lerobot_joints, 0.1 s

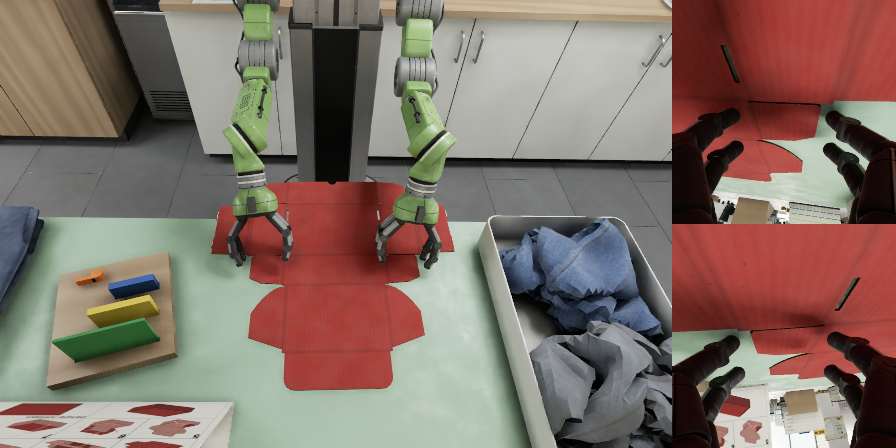R joints -1 -14 46 65 27 -67 -76, 627 -161 829, 64 13 -75, -9 99 9, 83, tips 18 -50 146, 18 49 147, -18 49 147, -18 -49 147. L joints -2 4 26 74 34 -93 -62, 625 150 828, 45 -13 -89, 6 99 -11, 81, tips 18 47 147, 18 -50 147, -18 -50 147, -18 50 147. Torso joints 717. Base. Camera 1146 -26 1590, -62 3 -78, 1 100 3
{"right_j1.pos": -0.7, "right_j2.pos": -14.4, "right_j3.pos": 46.4, "right_j4.pos": 65.2, "right_j5.pos": 26.6, "right_j6.pos": -66.9, "right_j7.pos": -76.1, "right_grip.pos": 66, "right_thumb_x.pos": 17.6, "right_thumb_y.pos": -49.7, "right_thumb_z.pos": 146.4, "right_index_x.pos": 18.4, "right_index_y.pos": 49.5, "right_index_z.pos": 146.8, "right_middle_x.pos": -18.4, "right_middle_y.pos": 49.5, "right_middle_z.pos": 146.8, "right_ring_x.pos": -18.4, "right_ring_y.pos": -49.5, "right_ring_z.pos": 146.8, "left_j1.pos": -2.0, "left_j2.pos": 4.3, "left_j3.pos": 26.3, "left_j4.pos": 74.0, "left_j5.pos": 34.3, "left_j6.pos": -92.9, "left_j7.pos": -62.2, "left_grip.pos": 64, "left_thumb_x.pos": 18.0, "left_thumb_y.pos": 47.2, "left_thumb_z.pos": 147.0, "left_index_x.pos": 18.4, "left_index_y.pos": -49.9, "left_index_z.pos": 146.7, "left_middle_x.pos": -18.4, "left_middle_y.pos": -49.9, "left_middle_z.pos": 146.7, "left_ring_x.pos": -18.4, "left_ring_y.pos": 49.8, "left_ring_z.pos": 146.9, "t1.pos": 716.9, "forward.pos": 0.0, "left.pos": 0.0, "turn_left.pos": 0.0}

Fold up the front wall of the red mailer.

{"right_j1.pos": -1.2, "right_j2.pos": -15.9, "right_j3.pos": 48.0, "right_j4.pos": 66.6, "right_j5.pos": 26.5, "right_j6.pos": -69.1, "right_j7.pos": -74.5, "right_grip.pos": 61, "right_thumb_x.pos": 18.6, "right_thumb_y.pos": -44.7, "right_thumb_z.pos": 146.4, "right_index_x.pos": 18.4, "right_index_y.pos": 44.5, "right_index_z.pos": 146.8, "right_middle_x.pos": -18.4, "right_middle_y.pos": 44.4, "right_middle_z.pos": 146.8, "right_ring_x.pos": -18.4, "right_ring_y.pos": -45.5, "right_ring_z.pos": 146.8, "left_j1.pos": -1.7, "left_j2.pos": 4.8, "left_j3.pos": 27.2, "left_j4.pos": 73.8, "left_j5.pos": 35.5, "left_j6.pos": -94.5, "left_j7.pos": -61.1, "left_grip.pos": 62, "left_thumb_x.pos": 19.0, "left_thumb_y.pos": 45.2, "left_thumb_z.pos": 147.0, "left_index_x.pos": 18.4, "left_index_y.pos": -44.9, "left_index_z.pos": 146.8, "left_middle_x.pos": -18.4, "left_middle_y.pos": -44.9, "left_middle_z.pos": 146.8, "left_ring_x.pos": -18.4, "left_ring_y.pos": 45.8, "left_ring_z.pos": 146.9, "t1.pos": 716.6, "forward.pos": 0.1, "left.pos": 0.0, "turn_left.pos": 0.0}
